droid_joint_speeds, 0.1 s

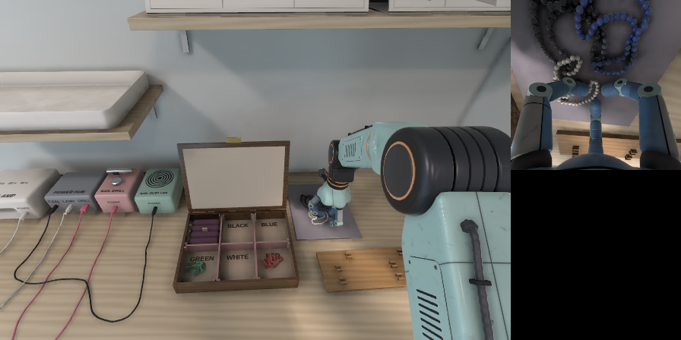R joints 10 34 83 2 51 104, 540 -103 789, 0 0 -100, -43 -90 0, 20, tips 0 -20 133, 15 9 133, -15 9 133. Torso joints 146. Base. Head -8 39. Camera 68 198 1407, 76 -11 -64, -14 -99 0

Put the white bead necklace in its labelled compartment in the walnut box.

[0.00, 0.00, 0.00, 0.00, 0.00, 0.00, 0.92, 0.000, 0.014, 0.000, -0.014, -0.008, 0.000, 0.014, -0.008, 0.000, 0.000, 0.000, 0.000, 0.00, 0.00, 0.00]
